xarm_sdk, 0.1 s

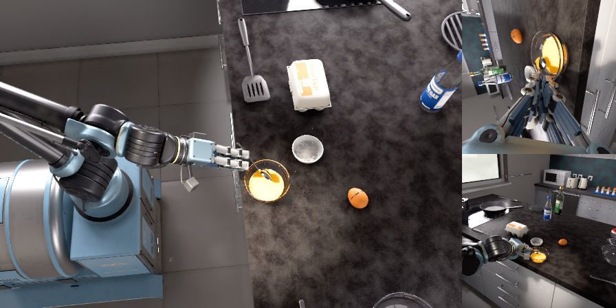R 701 -93 1011, 85 2 -53, -51 28 -81, 7. Camera 650 -552 1980, 3 44 -90, 100 -9 -2
arm.set_servo_cartesian([700.8, -93.0, 1010.9, -123.1, 14.2, -97.7])
arm.set_gripper_position(50)

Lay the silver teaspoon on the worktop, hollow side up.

arm.set_servo_cartesian([703.4, -99.1, 1019.4, -122.1, 13.4, -98.9])
arm.set_gripper_position(37)
